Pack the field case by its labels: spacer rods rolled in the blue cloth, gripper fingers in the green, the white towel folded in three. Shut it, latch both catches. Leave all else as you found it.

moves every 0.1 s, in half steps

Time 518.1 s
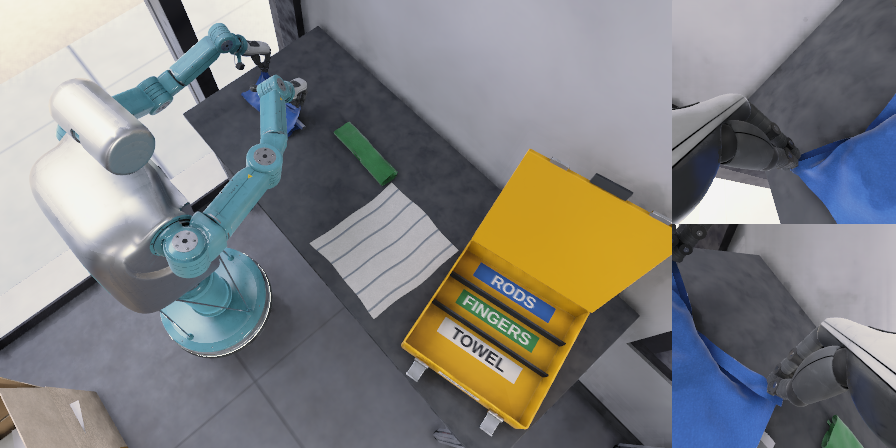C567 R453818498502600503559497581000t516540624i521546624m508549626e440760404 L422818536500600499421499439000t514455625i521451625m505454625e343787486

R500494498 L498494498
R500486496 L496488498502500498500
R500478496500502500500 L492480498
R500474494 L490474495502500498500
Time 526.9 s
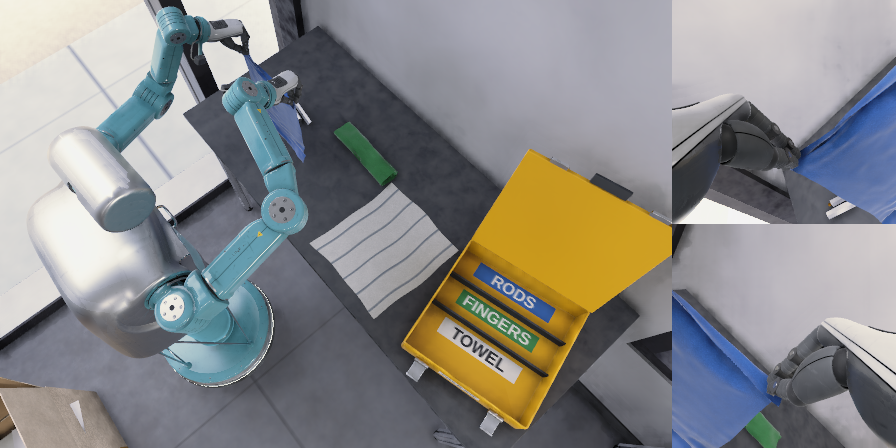C567 R459749449517597518566475571000t516540624i521546624m508549626e460728356 L423749492521597514420525446000t514455625i521451625m505454625e353768468

hold
hold
hold
hold
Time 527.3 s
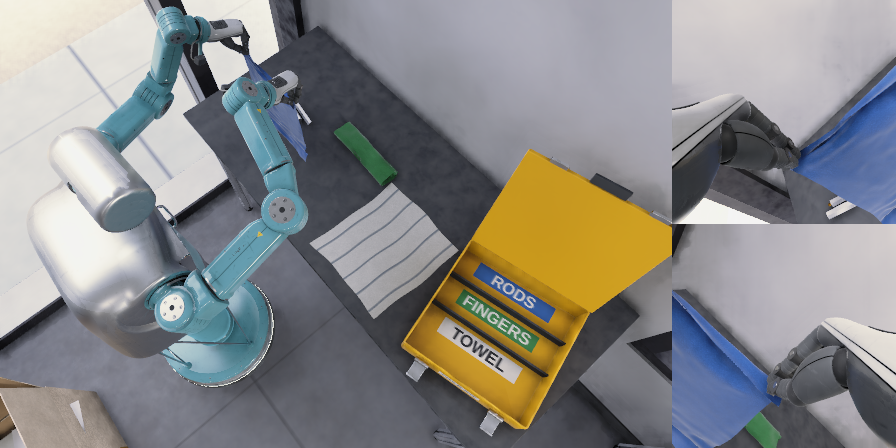C567 R459749449517597518566475571000t516540624i521546624m508549626e460728356 L423749492521597514420525446000t514455625i521451625m505454625e353768468

hold
hold
hold
hold
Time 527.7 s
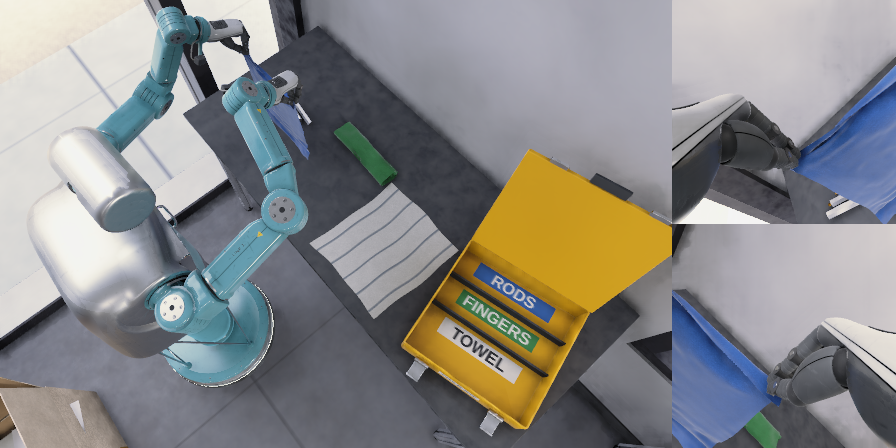C567 R459749449517597518566475571000t516540624i521546624m508549626e460728356 L423749492521597514420525446000t514455625i521451625m505454625e353768468

hold
hold
hold
hold
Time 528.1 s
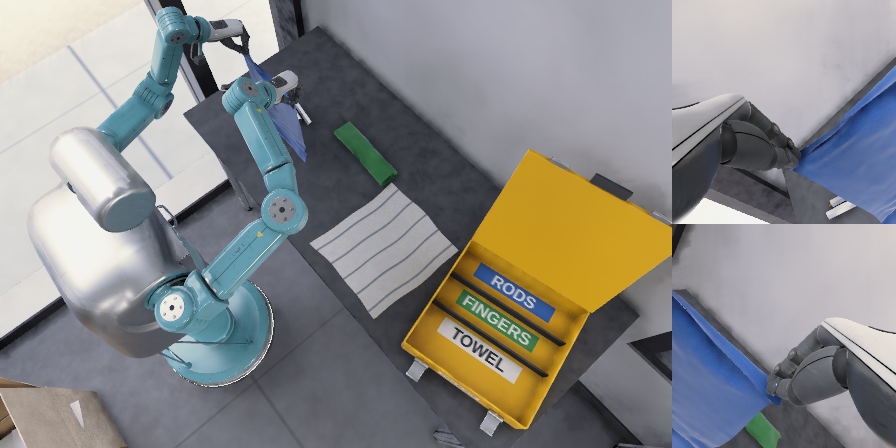C567 R459749449517597518566475571000t516540624i521546624m508549626e460728356 L423749492521597514420525446000t514455625i521451625m505454625e353768468

hold
R503500488 L503500488
R505502476 L505502476
R508504460 L508504462
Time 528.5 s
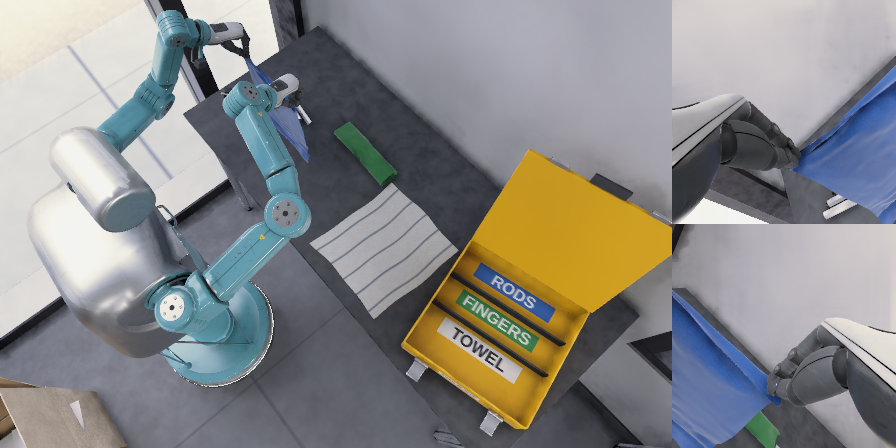C567 R459750446517597518566475571000t516540624i521546624m508549626e462728354 L423750489521597514420525446000t514455625i521451625m505454625e354769468

R509504450 L511504453e504502498
R511504447500502500500 L511504447500502500500e498494504
R511504447 L511502449e496488506
R511504447498502500500 L511504449e498486506
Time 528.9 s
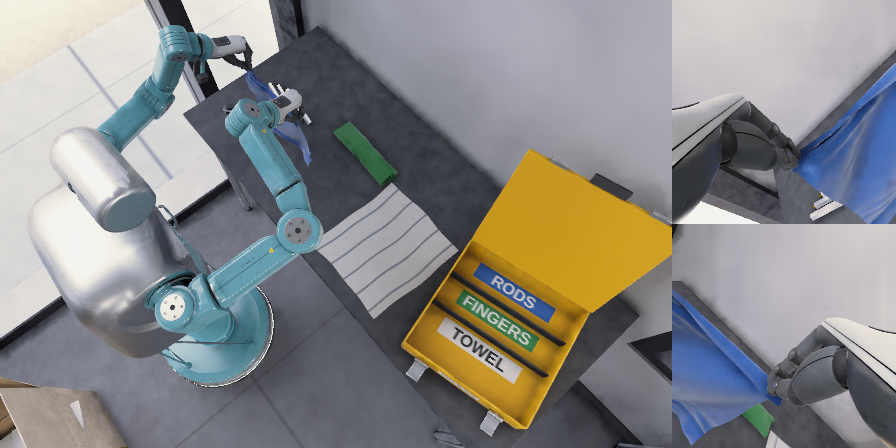C567 R461751434517597519567475570000t515539624i521546624m508549626e469730345 L426751478521597514419526447000t514455625i521451625m505454625e354768468

R511504447 L511504447e500484506
R511504447 L511504449498502500500e502484504
R511504449 L511504449e502482504
R511504447500502500500 L511502447e506480504
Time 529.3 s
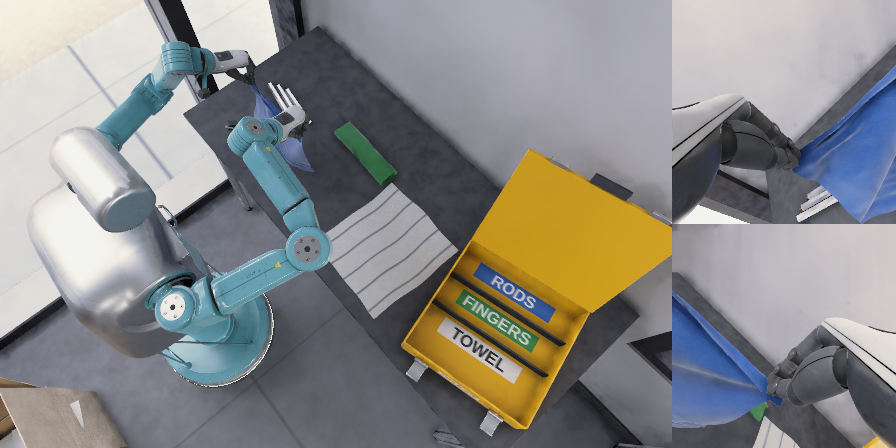C567 R464752422517597518567475570000t515539624i521546624m508549626e474731336 L428751466521597514419525447000t514455625i521451625m505454625e354765469

R511504447 L511504447500502502500e510478503
R511504447498502500500 L513504449e512478501
R509504446 L513504449e514476501
R509504448 L511504447e516476501
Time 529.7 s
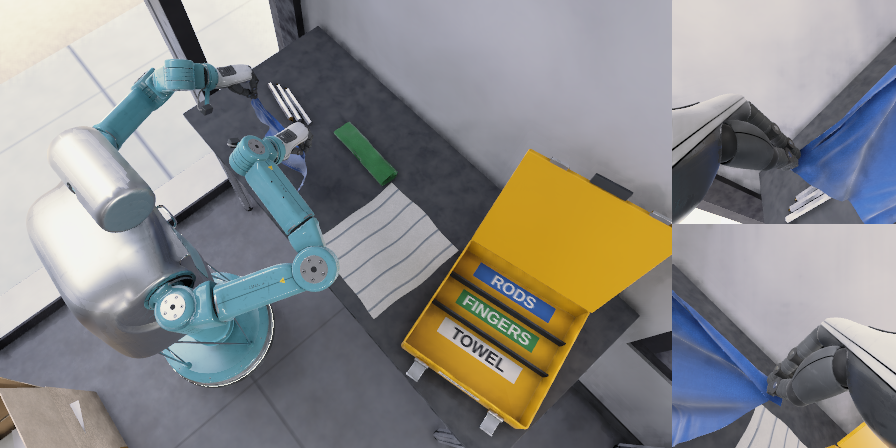C567 R466752412518597518568475569000t515539624i521546624m508549626e477732326 L430752456521597514419525448000t514455625i521451625m505454625e356760469

R509504448 L509504446e518476499
R505504450500502502500 L505504450498502500500e512474501
R499508452 L497506454e506474502
R484512457496500502500 L484510461498500502500e498478504
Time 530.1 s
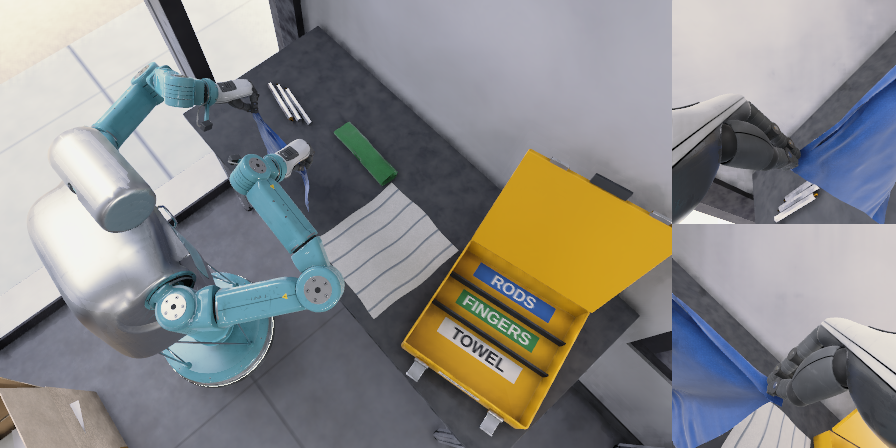C567 R466754400517597518569475568000t515539624i521546624m508549626e479733316 L431754444521597513418524448000t514455625i521451625m505454625e359754470

R472514462496500502500 L474514464498500504500e490478507
R464516468496500502500 L466516466e485482509
R464518470496500504500 L462518468498500504500e483480509
R466514472 L464516472498500504500e481476509
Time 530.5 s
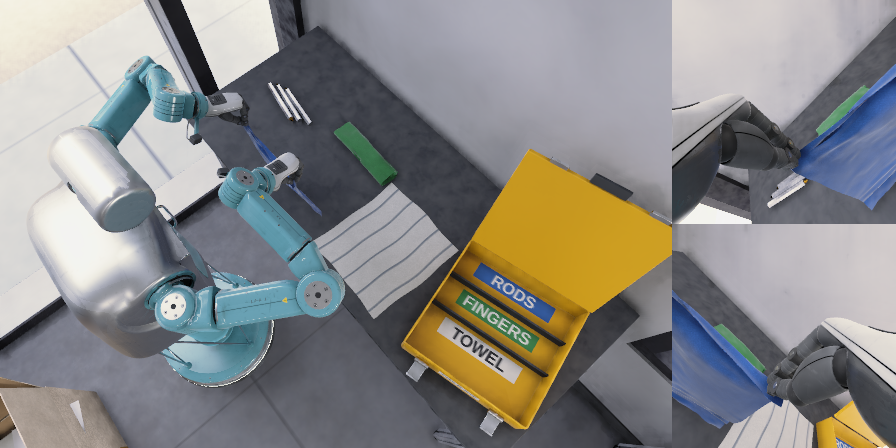C567 R459757394516598516569478569000t515539625i521546624m508549626e480734313 L424757438519597512418522448000t514455625i521451625m505454625e357750471

R469512474498500502500 L469512476498500504500e486476507
R477510481498500502500 L477510483e488482507
R485508489498500502500 L485508487498500502500e492486504
R492504496
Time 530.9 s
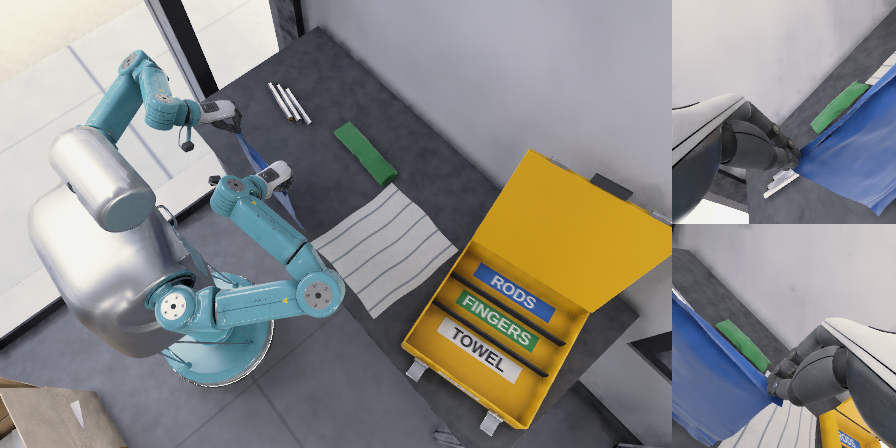C567 R454759389514598515569480569000t515539625i521546624m508549626e480734313 L419759433517598511417520447000t514455625i521451625m505454625e354746472

L498500498
hold
R500500500
hold
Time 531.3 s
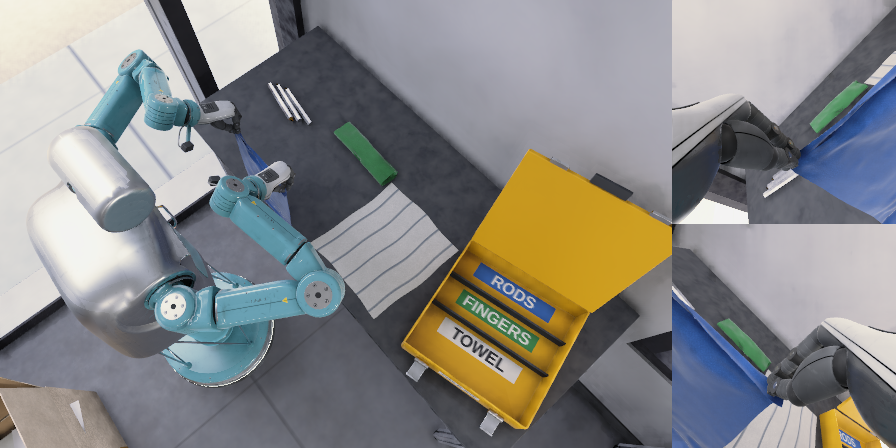C567 R454759389514598514569480569000t515539625i521546624m508549626e480734313 L419759433517598511417520447000t514455625i521451625m505454625e354745472

hold
hold
hold
R498500500
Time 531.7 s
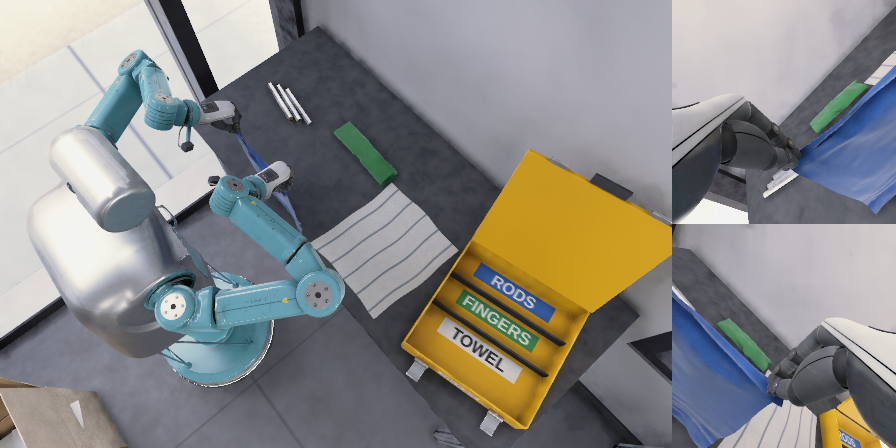C567 R454759389514598514569480569000t515539625i521546624m508549626e480734313 L419759433517598511417520447000t514455625i521451625m505454625e354745472

hold
hold
hold
hold
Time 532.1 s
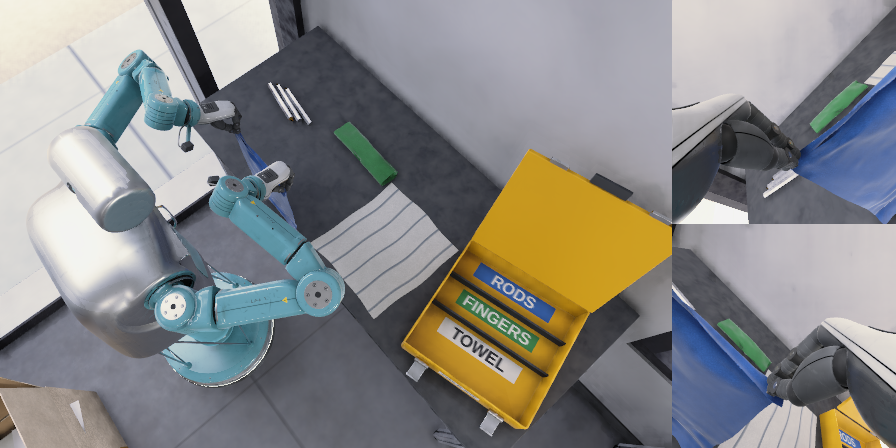C567 R453759389514598514569480569000t515539625i521546624m508549626e480734314 L419759433517598511417520447000t514455625i521451625m505454625e354745472

hold
hold
hold
hold
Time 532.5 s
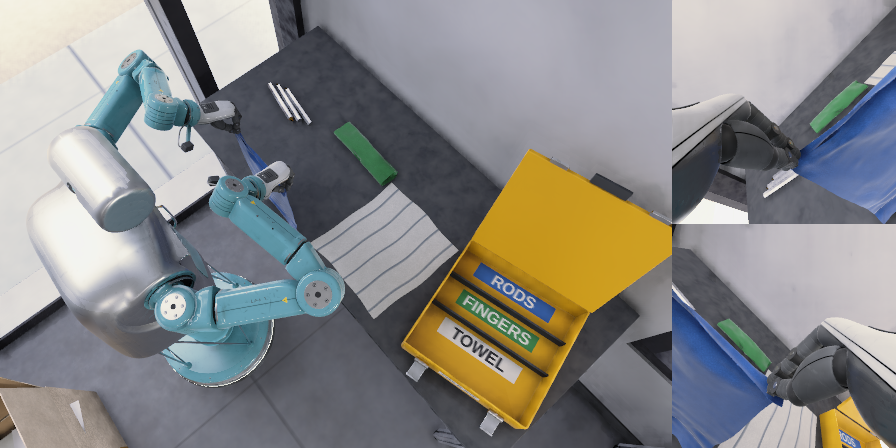C567 R453759389514598514569480569000t515539625i521546624m508549626e480734314 L419759433517598511417520447000t514455625i521451625m505454625e354745472

hold
hold
hold
hold
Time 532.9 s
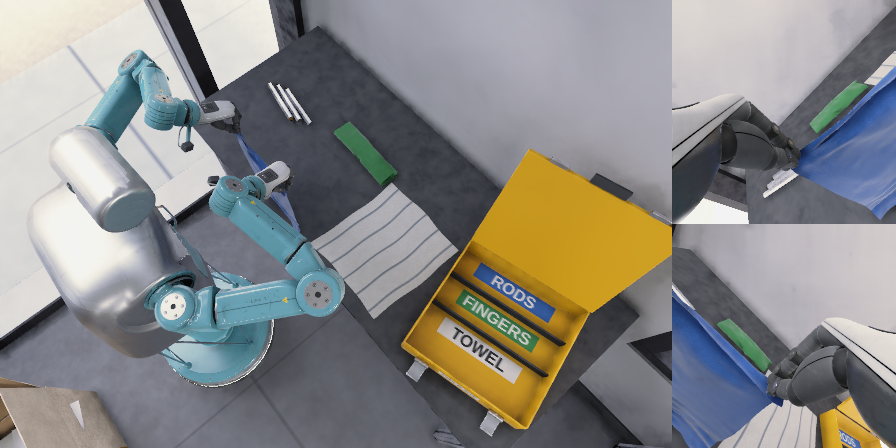C567 R453759389514598514569480569000t515539625i521546624m508549626e480734314 L419759433517598511417520447000t514455625i521451625m505454625e354745472

hold
hold
hold
hold
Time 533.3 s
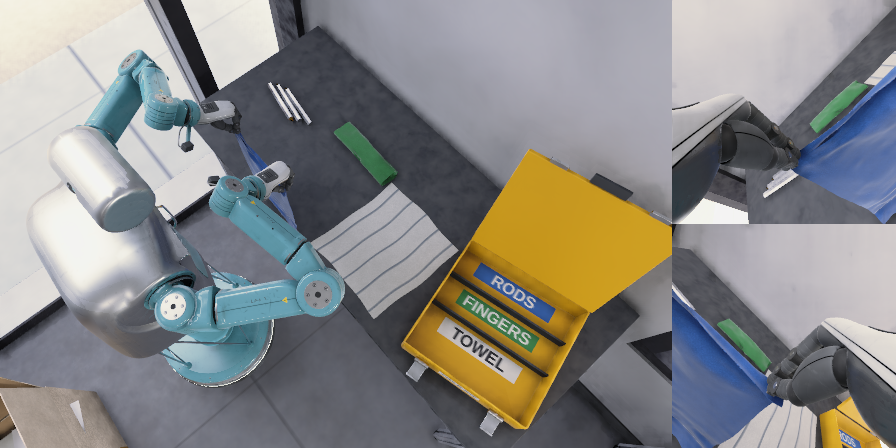C567 R453759389514598514569480569000t515539625i521546624m508549626e480734314 L419759433517598511417520447000t514455625i521451625m505454625e354745472

R502510500498500502500 L500510500500500502500e496496502
R502522500 L500522500498502504500e488498505
R502534502496500504500 L500534502496502506500e482502507
R504540504494500506500 L502540504496500506500e482498505
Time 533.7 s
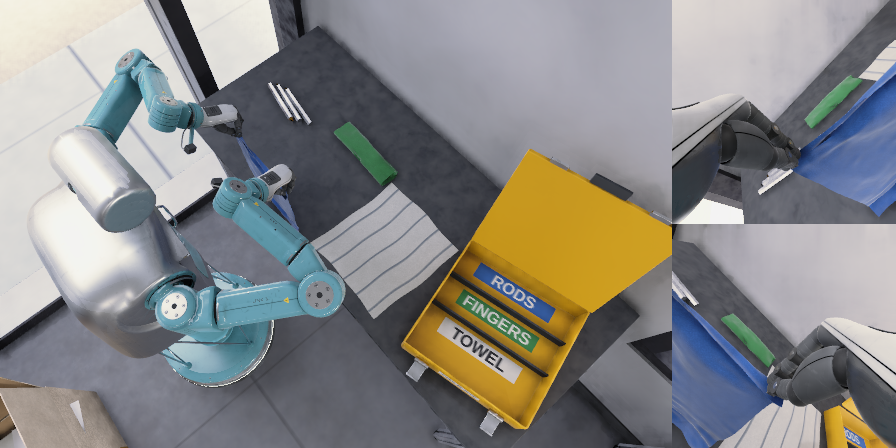C567 R454765389512599512570483570000t515539625i521546624m508549626e480736314 L419765433514599509416516448000t514455625i521451625m505454625e352745473

R510542509494502506500 L510542509496500506500e482496505
R515542511 L515540513e486506503
R521540515498500502500 L519540517498500504500
R523538519498500504500 L521538519498500504500
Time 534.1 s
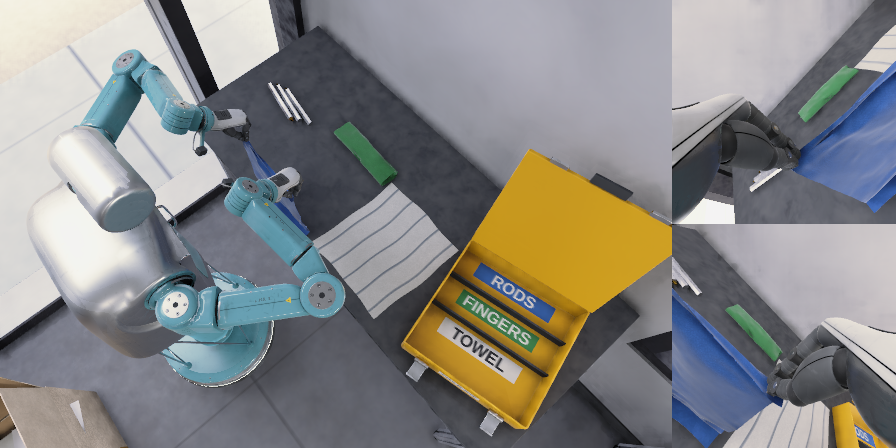C567 R457773392509599509571487570000t515539625i521546624m508549626e480741313 L421773436511599507416513447000t514455625i521451625m505455625e349747474

R525534519498500504500 L525536521498500502500
R527532522 L527534522498500502500
R529532522498500502500 L527532522
R529532522 L529530522500500502500
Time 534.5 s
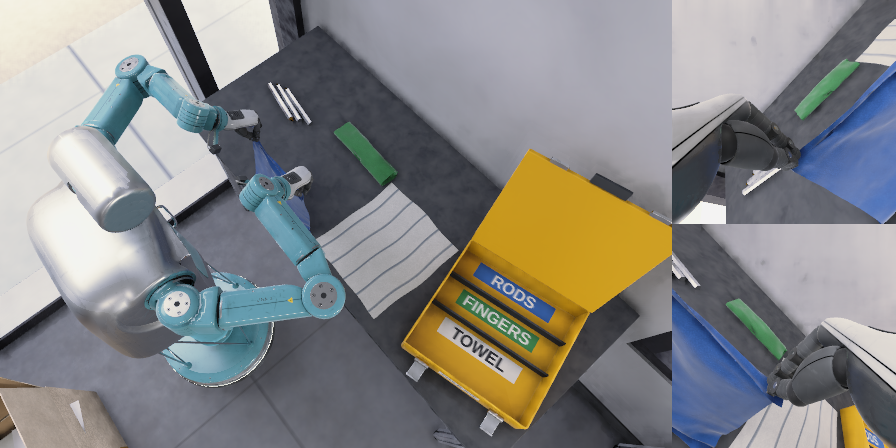C567 R462780396507600507571490570000t515539625i521546624m508549626e480746313 L427780440509599505416510447000t514455625i521451625m505455625e349751473

R527530524 L529532524500500502500
R527530524498500502500 L529530524498500502500
R529532522e500508504 L527530522
R529532522 L527532522498500502500
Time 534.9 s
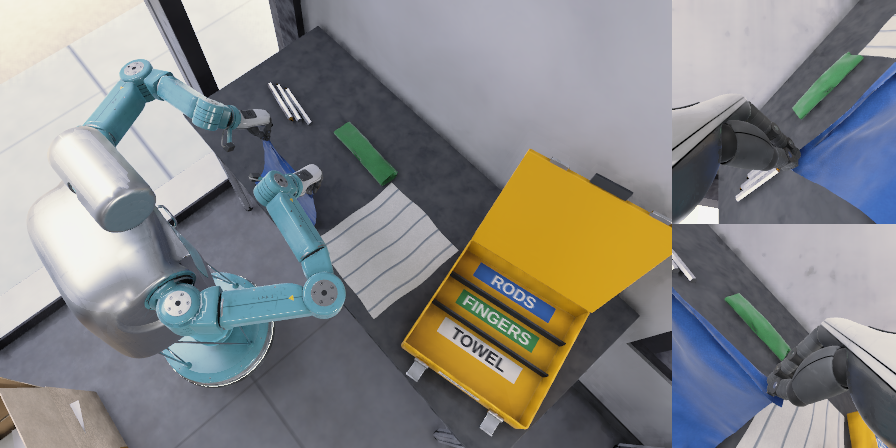C567 R468787401506600505571492570000t515539625i521546624m508549626e480749315 L433787445507600504416508447000t514455625i521451625m505455625e350754473

R529530522500500502500 L529532522
R529530524 L529530524
R529530524498500502500 L529530524500500502500
R527532522 L527532524
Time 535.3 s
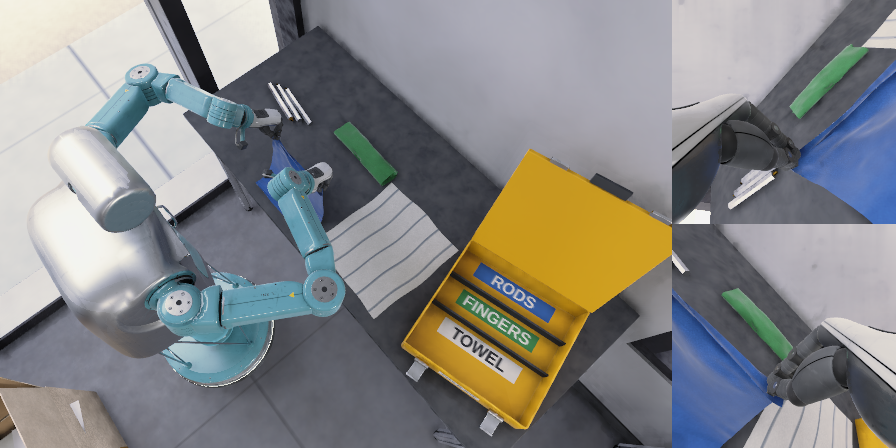C567 R475794406504600504571494570000t515539625i521546624m508549626e479752317 L440795451505600503415506447000t514455625i521451625m505455625e353758472

R529532522 L527532522498500502500
R529532522500500502500 L527532522
R529532522498500502500 L529530524
R527532522 L529532524500500500500
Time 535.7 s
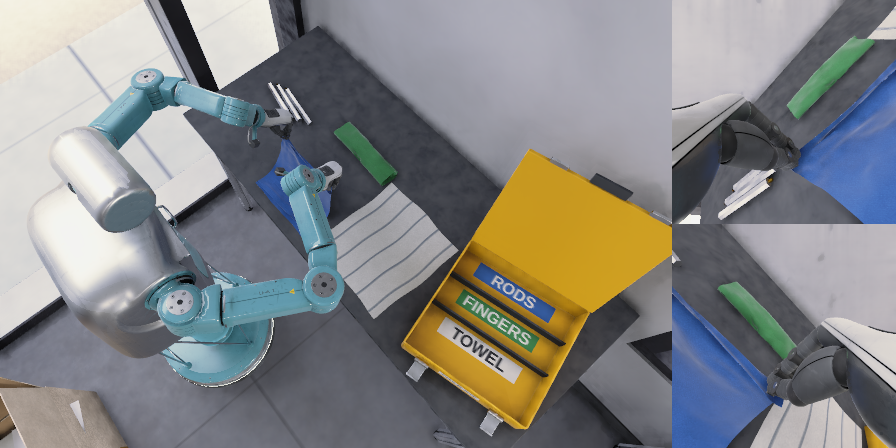C567 R482802411503600503571496570000t515539625i521546624m508549626e479755320 L446802456504600502415504447000t514455625i521451625m505455625e355761470

R527532524 L527532522498500502500
R529532522500500500500 L527532522
R527530522498500502500e493508520 L527532522
R527532522e493506520 L527532522500500500500
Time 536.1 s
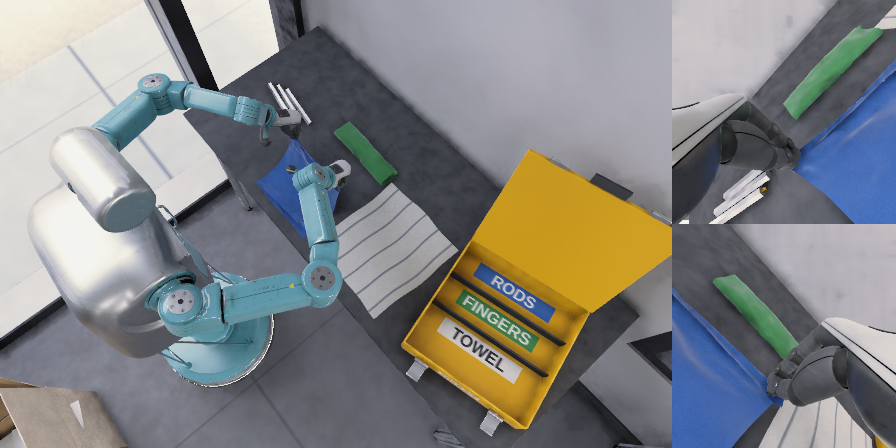C567 R488808416502600501571498570000t515539625i521546624m508549626e477758324 L452809460502600501415503447000t514455625i521451625m505455625e359763468

R527532522e493508520 L527532522500500502500
R529534522500500500500 L529532522
R529532522500500502500 L527532524
R527532522 L527532524500500500500
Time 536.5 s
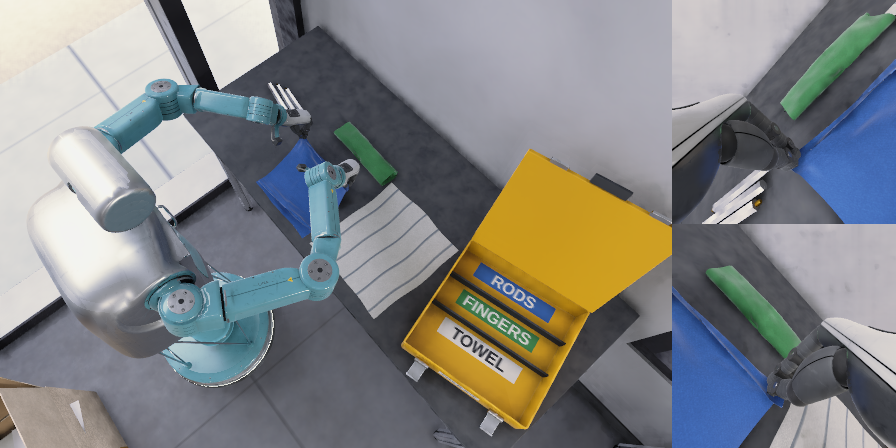C567 R494816421501600501571499570000t515539625i521546624m508549626e475760329 L458816465501600501415501447000t514455625i521451625m505455625e364765465

R527530522500500500500 L527532522498500502500
R527532522498500500500 L527532520
R527532522 L527532522
R525532521500500500500 L527532522500500500500
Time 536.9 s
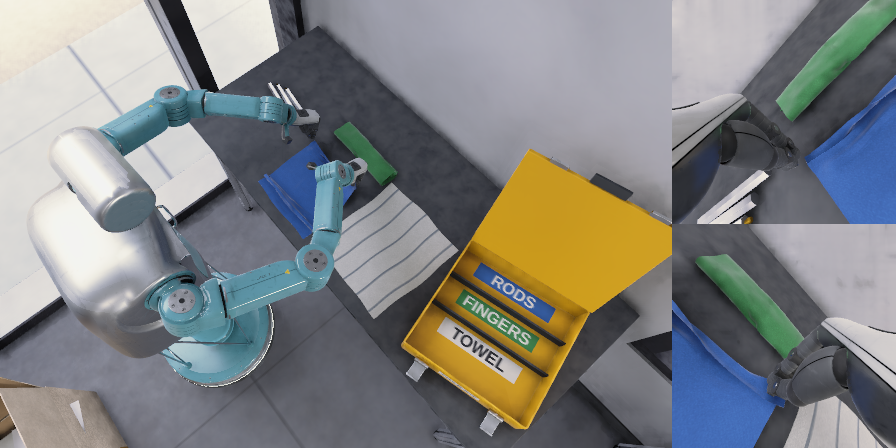C567 R499823425500600500571500570000t515539625i521546624m508549626e472763335 L464823470500600500415500447000t514455625i521451625m505455625e369767460

R523530519 L525530519t501502499i500499500m499495500
R519528517 L519526515
R515520513 L513520513
R512512509500500500500 L510514509t502486495i498509496m500502499
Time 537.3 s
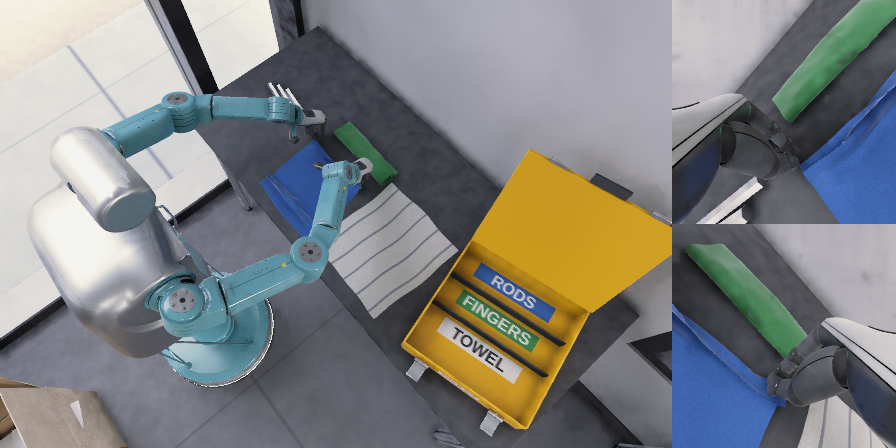C567 R503828429500600500571500570000t515539625i521546624m508549626e469765341 L468828473500600500415499447000t514458624i522449626m504451625e375769456

R506506504 L506508502t503481493i498512495m501504498
Lt502488496i499507497m500502499
Lt502486496i499511496m500506498
Lt504476491i498518492m501510496
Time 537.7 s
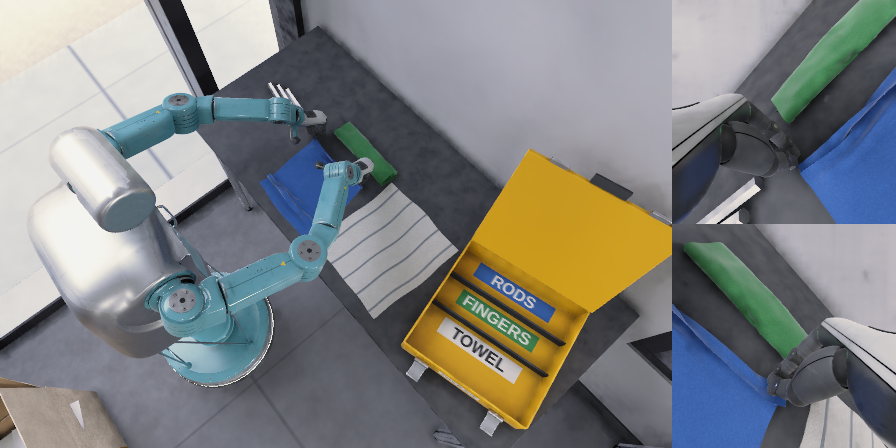C567 R504828429500600500571500570000t515539625i521546624m508549626e468766343 L468829473500600500415500447000t513456624i521450626m504451625e376769455

Lt505468486i497523489m501513495
Lt505468485m501512494
L500500502
hold
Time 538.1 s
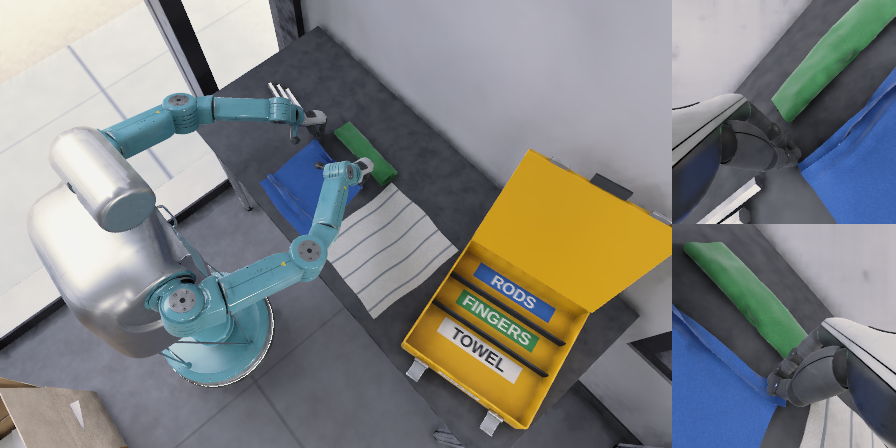C567 R504828429500600500571500570000t515539625i521546624m508549626e468766343 L468829473500600500415500447000t513454624i522451625m504453626e375769455

hold
L500500500
hold
Lt502503500i499498500m500497500
Lt501504500i500497501m500496500
Lt503479491i498516493m501508496
Lt504468485i497524488m501513494
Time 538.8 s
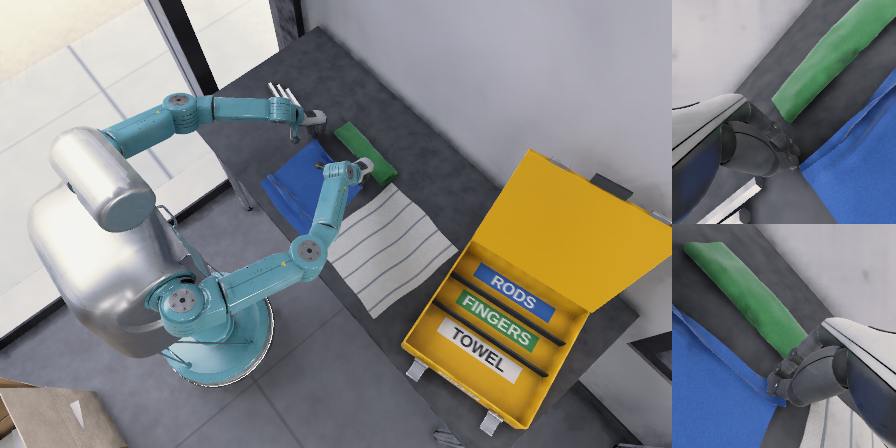C567 R504828429500600500571500570000t515539625i521546624m508549626e468766342 L468829473500600500415500447000t514456624i521449626m504451625e375769455

Lt505468486i498524488
Lt506468485
hold
Lm499512493
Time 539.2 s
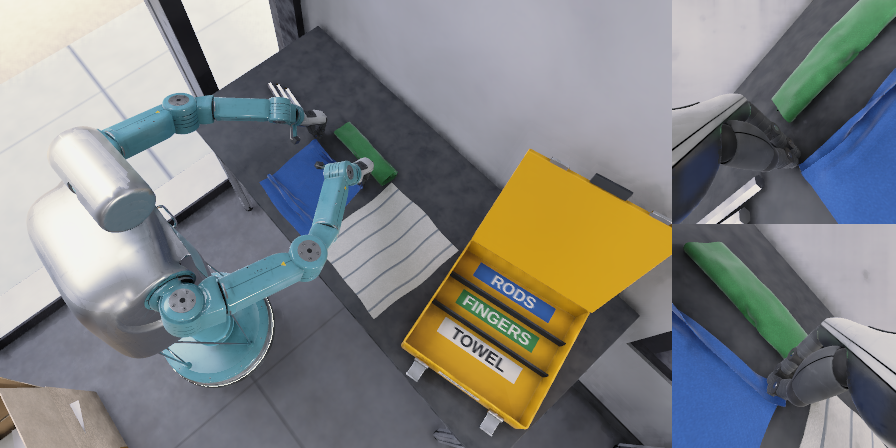C567 R504828429500600500571500570000t515539625i521546624m508549626e468766342 L468829473500600500415500447000t514455625i521450625m506452626e375769455

hold
hold
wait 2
Lt502502500i500501500m500499500
Lt501504500i501498501m500497500
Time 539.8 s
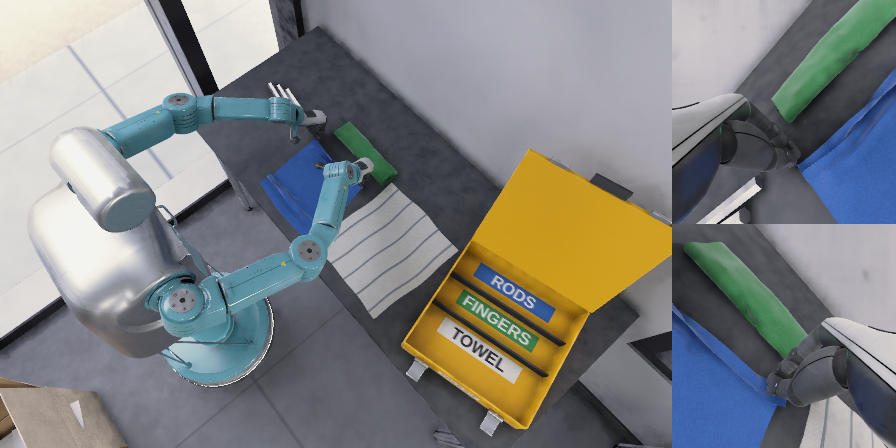C567 R504828429500600500571500570000t515539625i521546624m508549626e468766342 L468829473500600500415500447000t513454624i522450626m503452626e375769455

Lm500497500
Lt503477490i498517492m501509495
Rt503524489i498488494m497492495 L500492500t502484494i499510496m500504498
Rt501507497i500503500m497502498 L500482500t502505500i501493501m499490501
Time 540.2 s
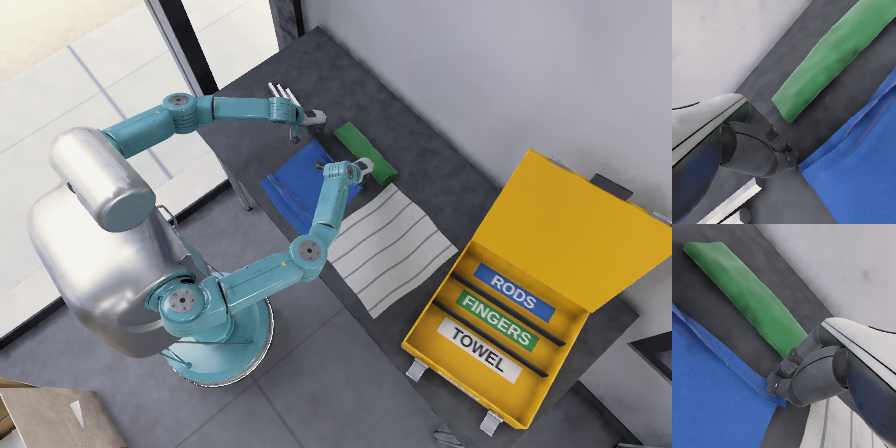C567 R504828429500600500571500570000t515539624i521546624m507549626e468766342 L468828473500600500415500447000t511456624i519451625m502451625e375769455

R500498500t500493500i501515501m498512500 L500476500t504518501i502479502m501476501
Rt500489501i500513501m498512500 L500476500t502525501i501478501m501478500
R500496500t501487501i501513501m499514500 L500476500t500521500i500482499
Rt500493500i499508500m499507500 L500478500t500511500i499491499m501494499
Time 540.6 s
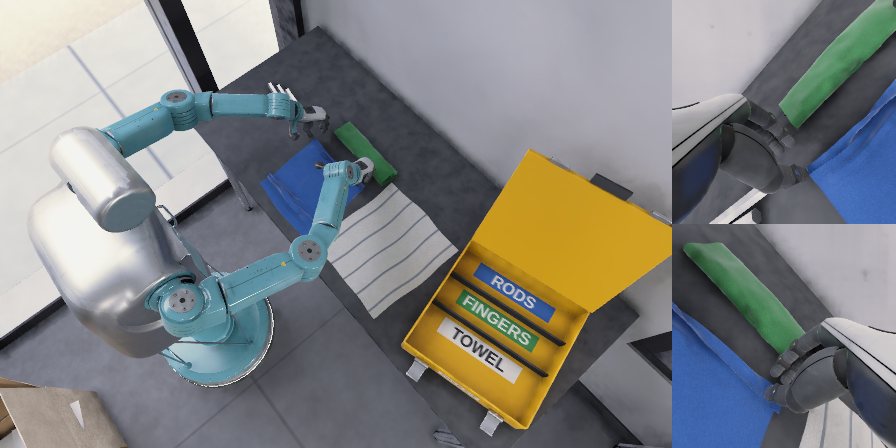C567 R504828429500600500571500570015t515531625i522560625m504562625e468766342 L468823473500600500415500447032t515476625i522429626m503429626e375767457

Rt500498500m500503500 L500486500i499496499
Ri499502500
Rm500499500 L500500500
hold
Rt500499500i500501500m500501500
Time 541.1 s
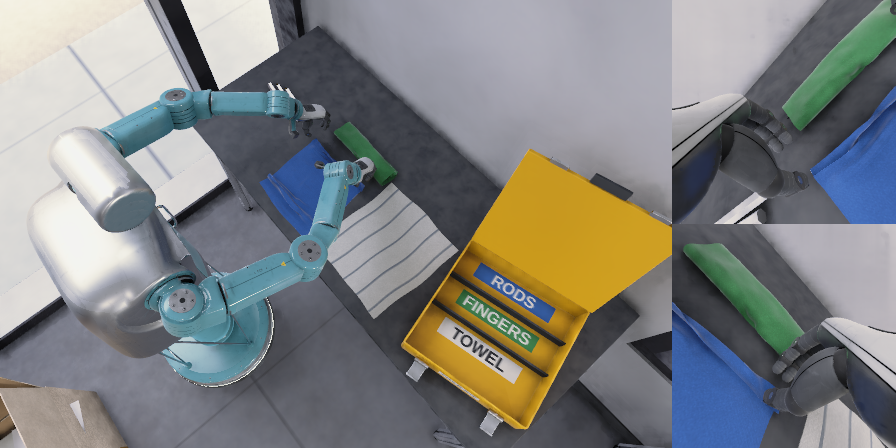C567 R504828429500600500571500570021t515529625i521565625m504564625e468765342 L468821473500600500415500447040t515481625i521426625m504426625e375766457

R500492500t500495500i500505500m500505500 L491496510
R500484500 L479490523e479490521
R500474500502500500500 L464484538502502500500e464486532
R500466500 L451480547
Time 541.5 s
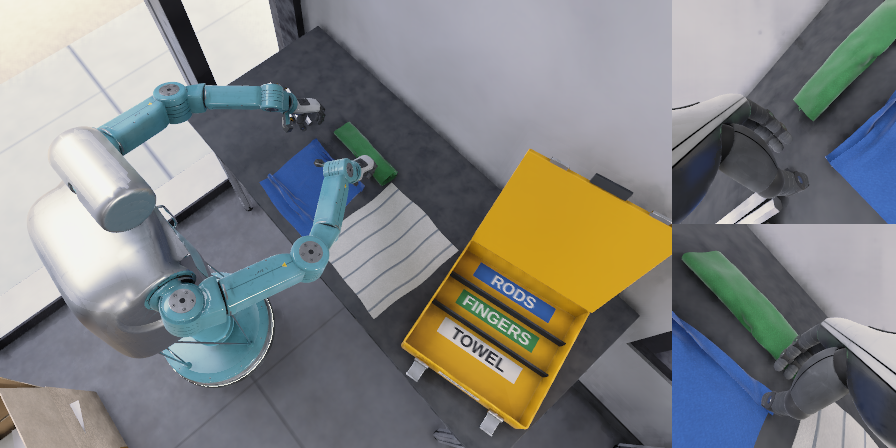C567 R504824429500600500571500570030t515524625i521569625m504569625e469764341 L463819479500600501415500448040t515481625i521426625m504426625e370765461

R502460496 L445478553500504500500
R502462492e511476489 L445480555
R507466478e517476475 L447486555
R514472461500498500500 L447492551500502500500
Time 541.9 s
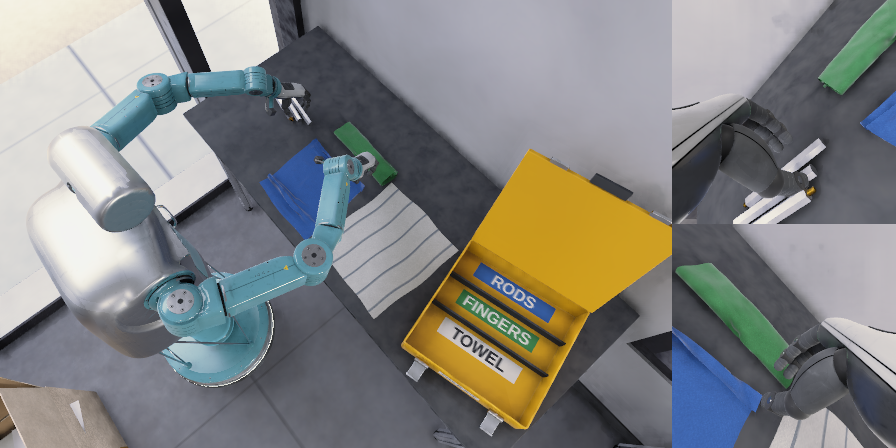C567 R505816425500600500571500570030t515524625i521569625m504569625e472760338 L451815491500600501414500449040t515481625i521426625m504426625e359763468

R521478445 L449500547500504500500
R524478433500498500500 L451502545
R526482427500496500500 L449504547500502502500
R526482425 L449506545
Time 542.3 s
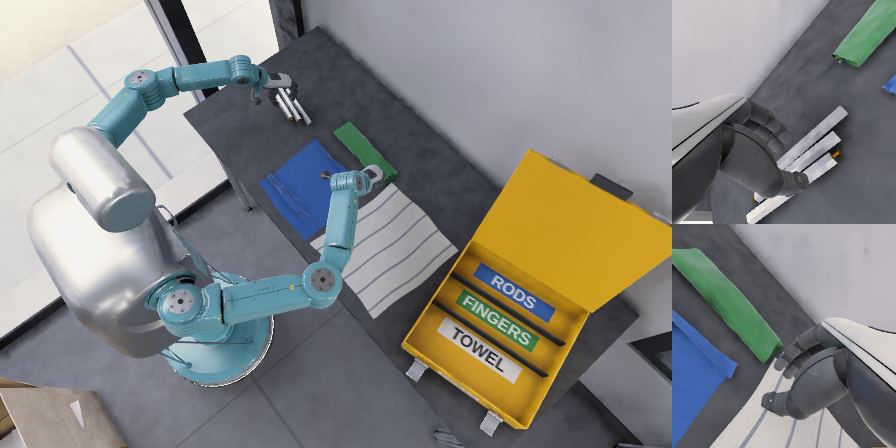C567 R509812413501600501570499572030t515524625i521569625m504569625e477758323 L441815500500600501413500451040t515481625i521426625m504426625e349763471

R524484431498496502500 L454506541500502500500
R522486439 L460506538
R517488455500498500500 L468504530500502500500
R512492469e504488470 L477502521
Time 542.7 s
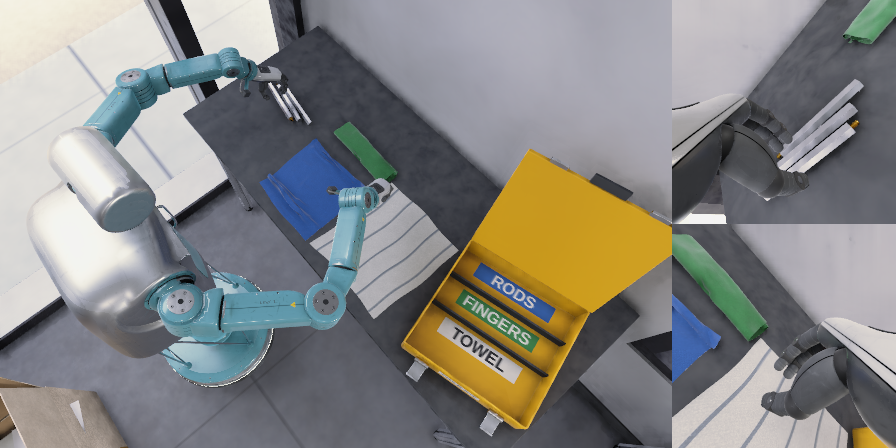C567 R514809399501600501568499573030t515524625i521569625m504569625e479757311 L432816508500600501412500453040t515481625i521426625m504426625e343763473

R507496482 L487502509
L496502504
hold
hold
hold
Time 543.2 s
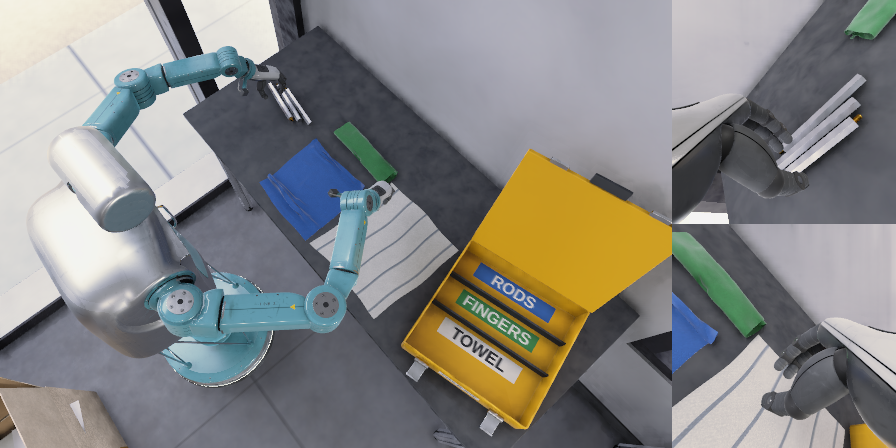C567 R515808398500600501568499573030t515524625i521569625m504569625e479755309 L431817509500600501412500452040t515481625i521426625m504426625e342763473

hold
L500506500
L500514500
L500526500498502500500
L500532500
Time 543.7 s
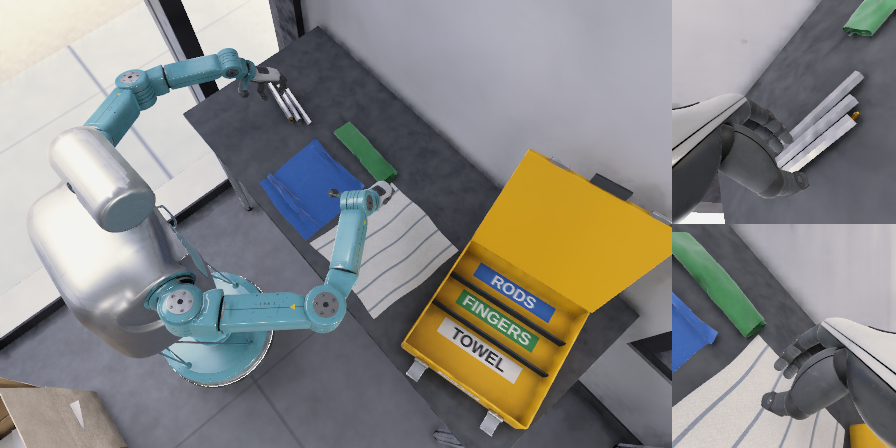C567 R515808398500600500568499573030t515524625i521569625m504569625e479755309 L431820509500600500412500453040t515481625i521426625m504426625e342764472

L498530500
L498526500
L500520500
L500514500e502500500
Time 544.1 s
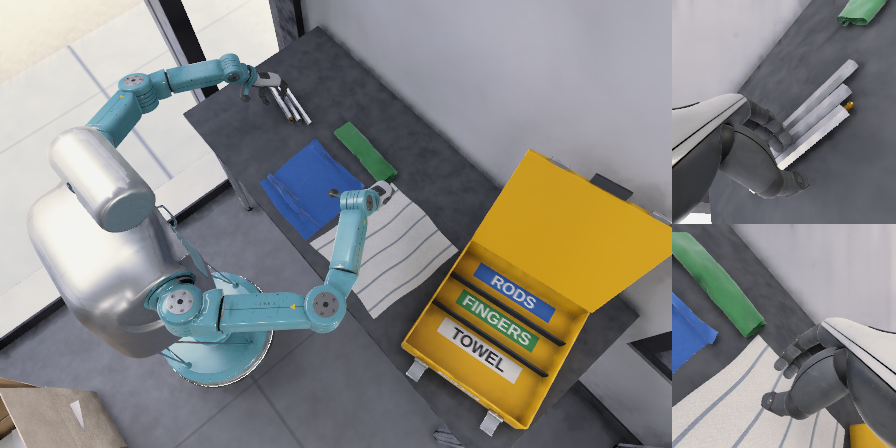C567 R515808398500600500568499573030t515524625i521569625m504569625e479755309 L431825509500600500412500453040t515481625i521426625m504426625e343767471

L500508500e500496502
hold
hold
L496504500
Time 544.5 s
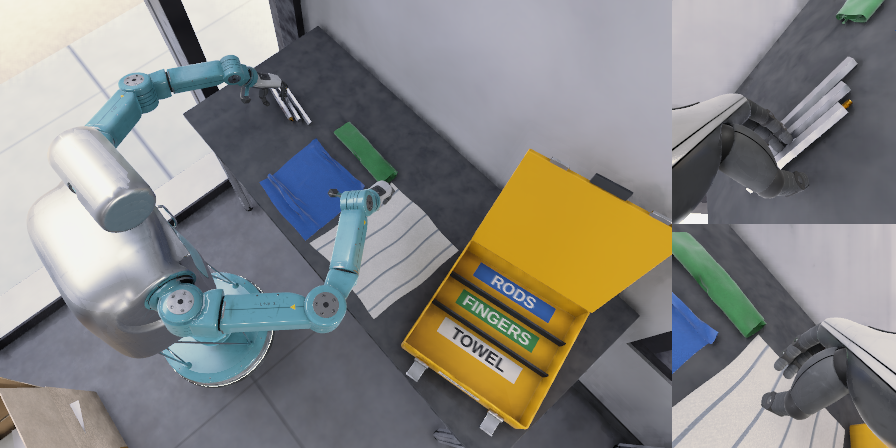C567 R515808398500600500568499573030t515524625i521569625m504569625e480755309 L431826509500600500412500453040t515481625i521426625m504426625e343766472

L494508498m500499500
L492510496
L490512495
L488514495i500501500
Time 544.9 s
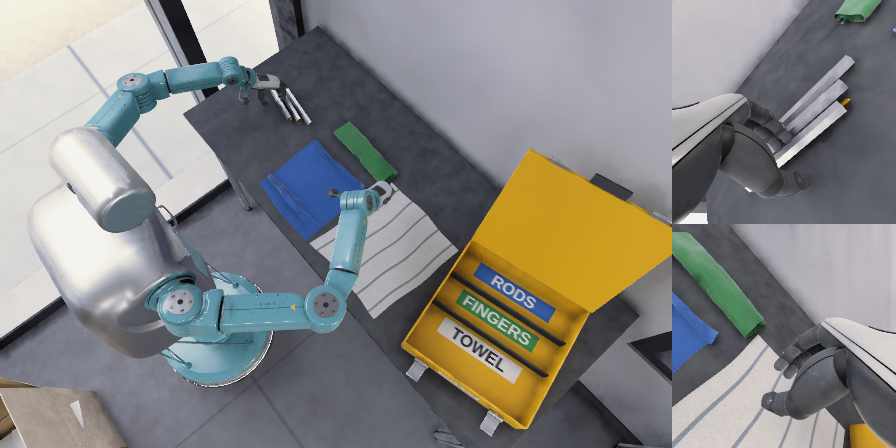C567 R515808398500600501568499573030t515524625i521569625m504569625e480755309 L430827509501600500412501453041t515481625i521425625m504424625e342766472

L486516495498498502500
L484518493i500502500m501501501
L486518493
L490506495m500501500
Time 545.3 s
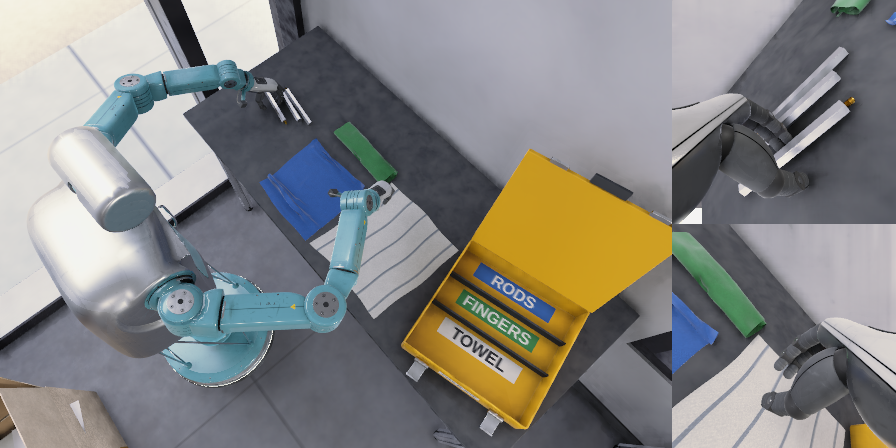C567 R515808398500600500568499573030t515524625i521569625m504569625e480755309 L427830508500600500412500452040t515481625i521426625m505425626e339767472

L490504493
hold
hold
L500500500
Li500499500
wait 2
Lt500494500i500505500m500505500
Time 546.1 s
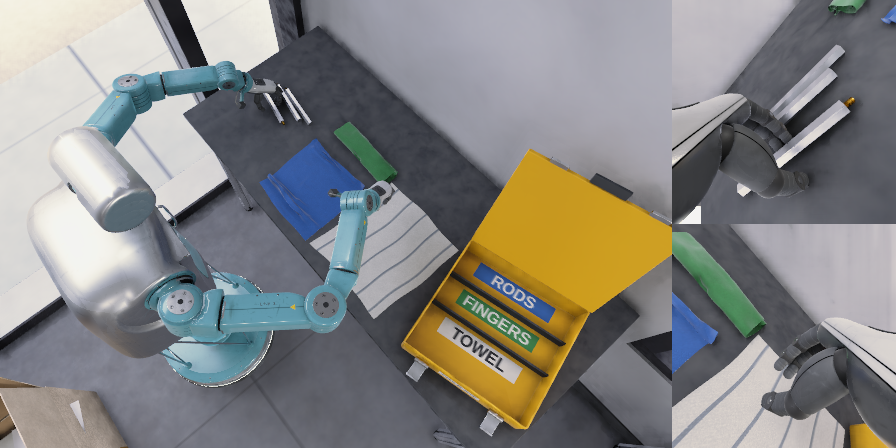C567 R515808398500600500568499573030t515524625i521569625m504569625e480755309 L426830507500600499412500452040t515481625i521425625m504426625e338767472

L500502502
L502502502502502500500t500494500i500505500m500501500
L502502502t500494500i500505500m500498500
Lt500494500i500505500
